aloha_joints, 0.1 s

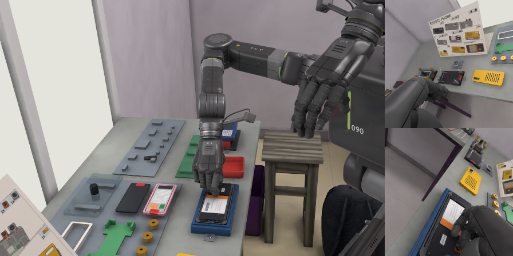R joints 115 71 -117 126 85 -41 13, 409 -207 28, -4 6 -100, 72 70 1, 17, tips 16 25 104, 17 70 106, 6 44 74, -10 40 66, -21 39 60. L joints 137 35 -79 110 97 -101 76, 394 96 343, 0 0 -100, -100 0 0, 96, tips 15 12 123, 21 -106 124, 4 -106 125, -13 -107 122, -28 -104 102. Torso joints 216. Base. Camera 915 528 660, -46 -77 -45, -84 54 -7
[2.384, 0.607, -1.375, 1.915, 1.689, -1.768, 1.324, 1.00, 0.015, 0.012, 0.123, 0.021, -0.106, 0.124, 0.004, -0.106, 0.125, -0.013, -0.107, 0.122, -0.028, -0.104, 0.102, 2.003, 1.242, -2.045, 2.198, 1.483, -0.718, 0.224, 0.18, 0.016, 0.025, 0.104, 0.017, 0.070, 0.106, 0.006, 0.044, 0.074, -0.010, 0.040, 0.066, -0.021, 0.039, 0.060, 0.216, 0.000, 0.000, 0.000]

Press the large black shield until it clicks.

[2.388, 0.605, -1.373, 1.912, 1.691, -1.771, 1.324, 1.00, 0.015, 0.012, 0.123, 0.021, -0.106, 0.124, 0.004, -0.106, 0.125, -0.013, -0.107, 0.122, -0.028, -0.104, 0.102, 2.010, 1.249, -2.037, 2.205, 1.499, -0.736, 0.218, 0.12, 0.017, 0.030, 0.105, 0.018, 0.065, 0.105, 0.006, 0.044, 0.071, -0.010, 0.040, 0.063, -0.020, 0.039, 0.057, 0.215, 0.000, 0.000, 0.000]
